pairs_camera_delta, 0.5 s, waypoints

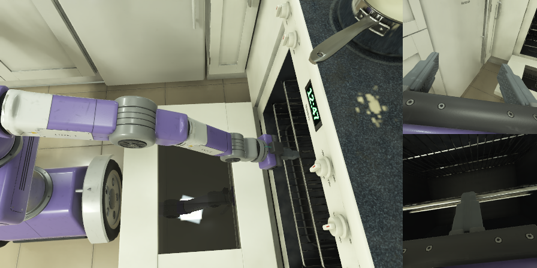R 285 65 875, 90 12 42, -7 -91 41, 0. L -692 -278 788, 82 -44 37, 53 83 -16, 94. Camera 1363, -1 -40 -92

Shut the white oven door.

R: position x=-190 y=-22 z=+35 rotation rx=-0.5 ry=-4.4 rz=+1.9 | L: position x=-1 y=+0 z=+0 rotation rx=+0.0 ry=+0.1 rz=+0.0
